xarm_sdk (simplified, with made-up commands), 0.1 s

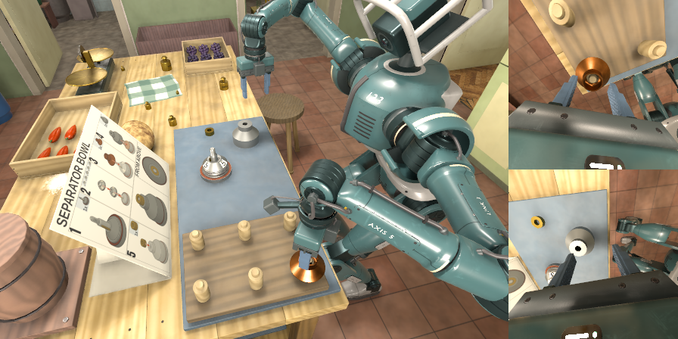R 400 -201 188, 1 0 -100, -97 -25 -1, 68. L 351 372 123, 0 1 -100, -52 -85 -1, 57. Base. Camera 486 682 676, -6 -72 -69, -99 11 -3
right.set_servo_cartesian([399.9, -201.3, 188.2, -179.6, 0.1, -75.8])
right.set_gripper_position(522)
left.set_servo_cartesian([351.0, 371.8, 123.2, -179.5, 0.1, -31.6])
left.set_gripper_position(439)
base.move(0.0, 0.0, 0.0)

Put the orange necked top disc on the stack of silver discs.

right.set_servo_cartesian([399.8, -201.2, 188.2, -179.6, 0.0, -75.8])
left.set_servo_cartesian([350.5, 373.2, 103.7, -179.8, 0.5, -31.6])
left.set_gripper_position(377)
